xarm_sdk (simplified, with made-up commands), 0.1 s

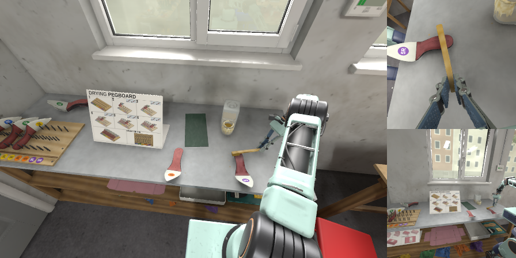R 528 -180 42, -33 45 -83, 94 27 -22, 13. Base. Head 6 49. Camera -3 144 763, 66 7 -75, 10 -99 0
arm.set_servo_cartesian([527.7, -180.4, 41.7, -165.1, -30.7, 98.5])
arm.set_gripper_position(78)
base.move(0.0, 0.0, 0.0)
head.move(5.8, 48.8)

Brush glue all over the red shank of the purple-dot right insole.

arm.set_servo_cartesian([524.4, -168.3, 41.6, -164.9, -30.5, 98.8])
arm.set_gripper_position(57)
base.move(0.0, -0.2, 0.0)
head.move(5.6, 48.7)
